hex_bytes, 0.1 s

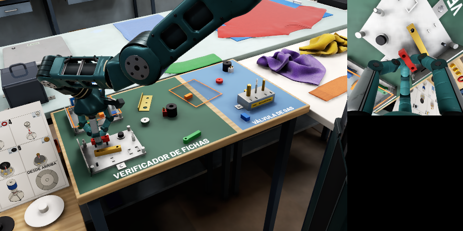R -254 559 700, 2 100 -6, -73 -3 -68, 8, tips 0 -8 150, 18 10 153, -6 4 150. Base. Camera 1479, -4 58 81, 100 6 0

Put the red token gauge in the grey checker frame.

800800800800800800FFF800800800800800800800800800800800800
